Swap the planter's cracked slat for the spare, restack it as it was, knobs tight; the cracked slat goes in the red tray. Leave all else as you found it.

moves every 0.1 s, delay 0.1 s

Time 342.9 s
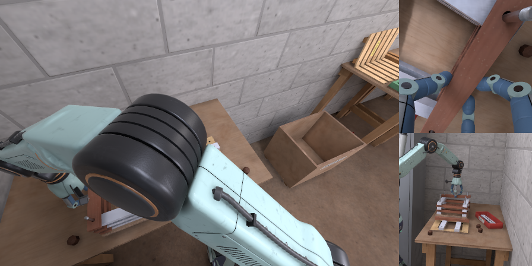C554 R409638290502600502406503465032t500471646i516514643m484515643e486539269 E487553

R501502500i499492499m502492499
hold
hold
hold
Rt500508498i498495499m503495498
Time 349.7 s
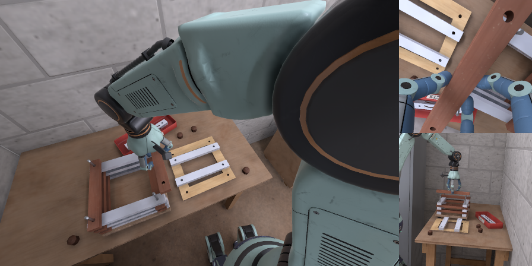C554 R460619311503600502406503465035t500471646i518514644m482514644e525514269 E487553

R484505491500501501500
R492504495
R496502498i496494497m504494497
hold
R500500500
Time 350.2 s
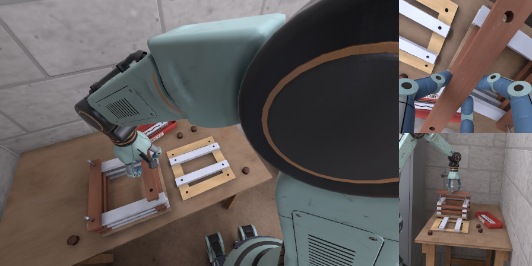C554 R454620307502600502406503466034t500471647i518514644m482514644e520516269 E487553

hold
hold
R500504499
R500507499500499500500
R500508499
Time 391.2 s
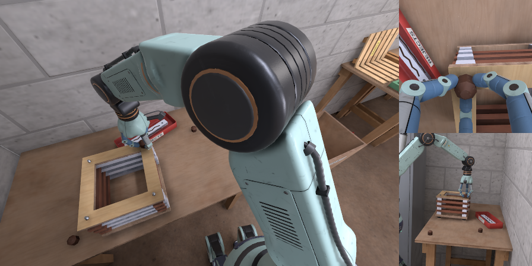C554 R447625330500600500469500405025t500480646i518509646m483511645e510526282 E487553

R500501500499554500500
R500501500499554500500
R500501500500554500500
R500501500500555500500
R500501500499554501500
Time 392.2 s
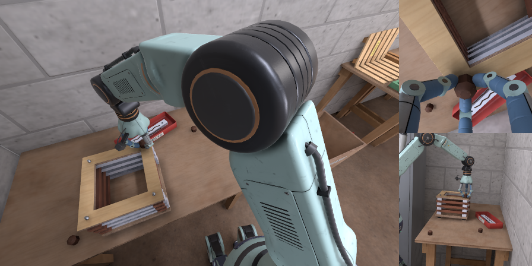C554 R447625330500600501428499569025t500480646i518509646m483510646e510526282 E487553

R500501500499554501500
R500501500500554501500
R500501500500553500500
R500501500499554500500
R500501500499554501500
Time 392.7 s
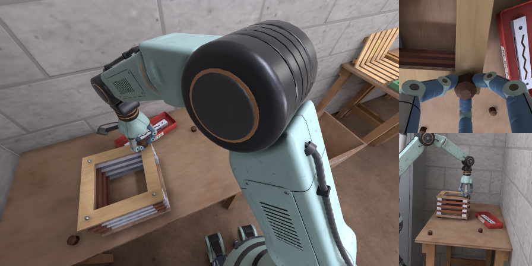C554 R447626330500600500530500595025t500480646i518509646m483510646e510526282 E487553

R500501500500552501500
R500501500500546500500
R500501500500536500500
R500501501500521500500m510491494
R500501500500507500500
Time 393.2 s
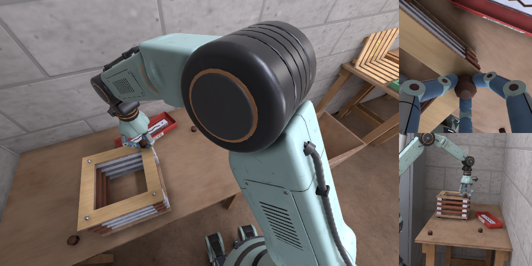C554 R447626330500600500588500547025t500480646i518509646m483510646e510526282 E487553

hold
hold
Rt500506498i494497498m505496498
R500500500500498501500t500500499i500500501m501500500
Rt500498500i502501500m498501500
R500500500500498500500t500496500i504502500m497502500
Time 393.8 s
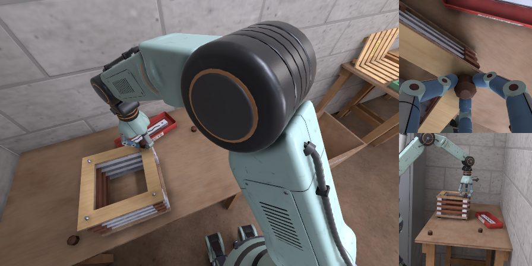C554 R447626330500600500591500542026t500479646i518510647m482510646e510526282 E487553

R500500500500498500500t500493500i507504499m494503500
R500499500500496500500t500493500m494504500
R500499500500485500500t500496500i504503500
R500500500500471500500
R500500500500459500500m499501501
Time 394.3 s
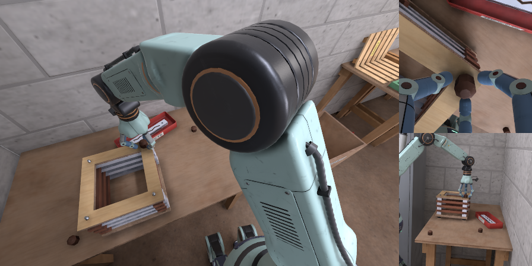C554 R447625330500600500585500552041t500471646i525514646m476514646e510526282 E487553

R500500500500451499500
R500500500501448499500
R499500500501447500500
R500499500500448500500
R500500500500448499500
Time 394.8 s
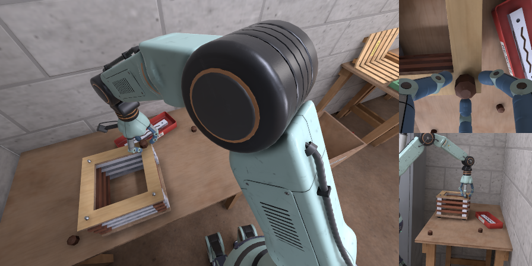C554 R447625330500600501512499599043t500471646i525514646m475515647e510526282 E487553

R500500501500447499500
R500500500500447500500
R500500500500447500500
R500500500500447500500
R500500500500447499500
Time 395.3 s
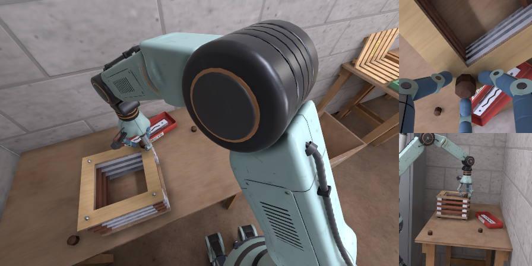C554 R447625330500600500423500564043t500471646i525514646m475515647e510526282 E487553

R500500500501447499500
R500500500501447500500
R500500500500448500500
R500500500500448500500
R500500500500447499500
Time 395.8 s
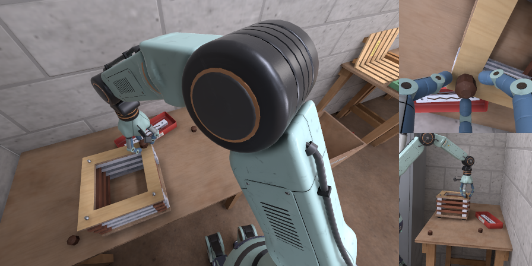C554 R447625330500600500408500461043t500471646i525514646m475515647e510526282 E487553

R500500500501447499500
R500500500501447500500
R500500500500447500500
R500500500500448499500
R500500500500447500500
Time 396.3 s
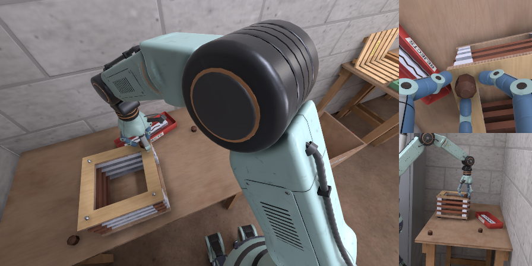C554 R447625330500600500473500404043t500471646i525514646m475515647e510526282 E487553

R500500500500449500500
R500500500501455500500
R500500500501463500500
R500500500500478500500
R500500500500491500500
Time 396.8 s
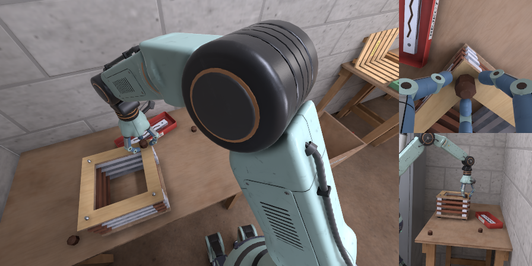C554 R447625330500600500557500418043t500471646i525514646m475515647e510526282 E487553

hold
hold
hold
Rt500509500i496498500m505497500
R500500500500501500500
R500500500500502500500t500504500i496498500
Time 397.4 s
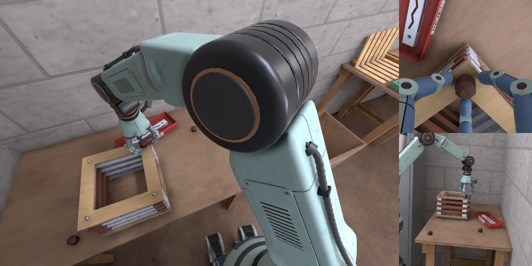C554 R447625330500600500563500423041t500473646i525514646m475514647e510526282 E487553

R500501500500502500500t500503500i496498500m505497500
R500501500500502500500t500499500i496498500m504497500
R500501500500504500500i496498500
R500501500500515500500t500502499i497498499m503498498
R500501500499529500500t500506498i494496497m508496496
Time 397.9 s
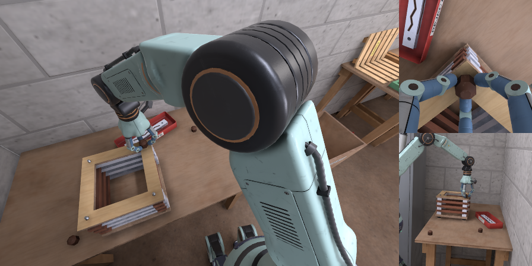C554 R447626330500600500557500418028t500478646i519511647m481511647e510526282 E487553

R500500500499541500500t500509497i490495495m511494494
R500499500500549500500
R500499500500553500500t500509497i489495495m510492495
R500499500500553501500t500510496i488494494m511490494
R500499500500554501500
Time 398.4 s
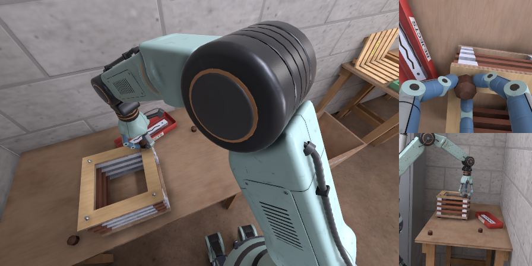C554 R447626330500600500487500401024t500480646i518510646m484511646e510526282 E487553

R500499500499553500500
R500499500499554500500
R500499500500553500500
R500499500500553500500
R500499500500552501500
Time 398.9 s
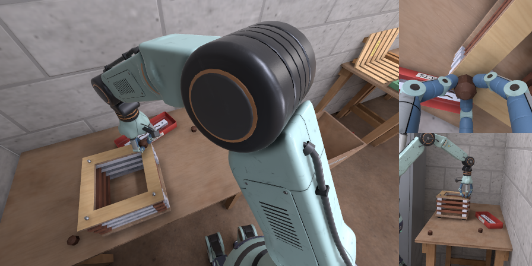C554 R447626330500600500409500459024t500480646i517510646m484511646e510527282 E487553

R500499500500554501500
R500499500499553501500
R500499500499553500500
R500499500500553500500
R500499500500553501500
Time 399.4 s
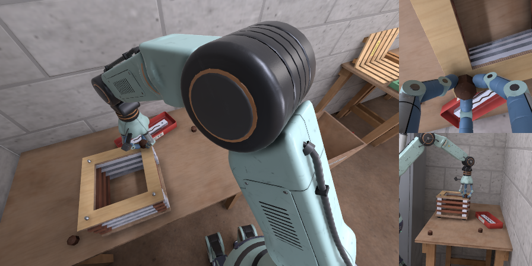C554 R447626330500600500416500555024t500480646i517510646m484511646e510527282 E487553

R500499500500554501500
R500499500500553500500
R500499500500553500500
R500499500500553501500
R500499500500553501500
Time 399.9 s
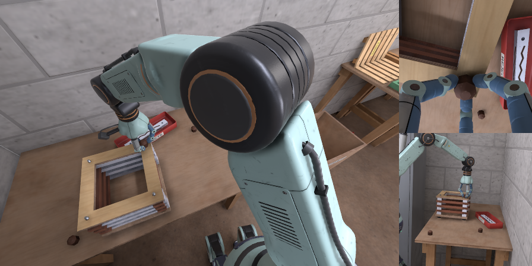C554 R447626330501600500501500600024t500480646i517510645m484511646e510527282 E487553

R500499500500553501500
R500499500500551501500
R500499500500545500500
R500499500499537500500
R500499500500521500500
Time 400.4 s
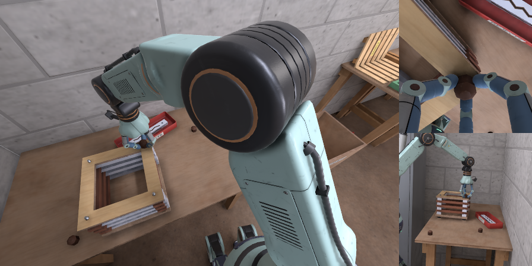C554 R447626330500600500586500552024t500480646i517510645m484511646e510527282 E487553

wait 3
Rt500510495i490494495m510490494
hold
R500498500
hold
hold
Rt500505498i495497498m505495497
R500497500500499501500t500499500i499500500m501500500
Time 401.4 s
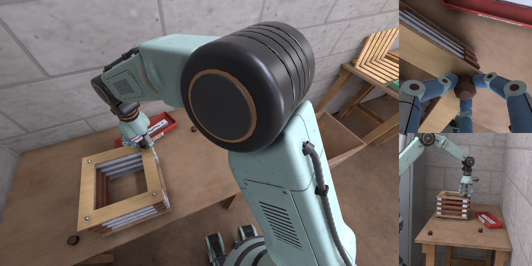C554 R447626330501600500591499541024t500480646i517510646m483511646e510527282 E487553

Rt500498500i502501500m498501500
R500497500500498500500t500496500i504502500m497502500
Rt500494500i507503500m494503500
R500500500500496500500t500493500i506503500m493503500
R500500500500485500500t500496500m495502500
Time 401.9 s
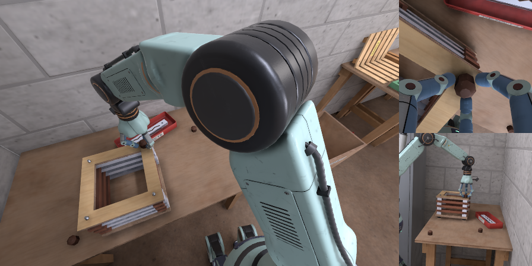C554 R447625330500600500590500544035t500474646i522513646m479513646e510526282 E487553

R500500500500471500500
R500500500500459500500
R500500500500451499500
R500500500501448499500
R500500500501447500500
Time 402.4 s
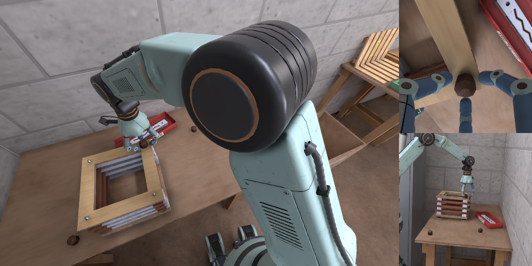C554 R447625330500600500532500595042t500471646i525514646m475515646e510526282 E487553

R500500500500447500500
R500500500500447499500
R500501500500448499500
R500500500500447500500
R500500500500447500500
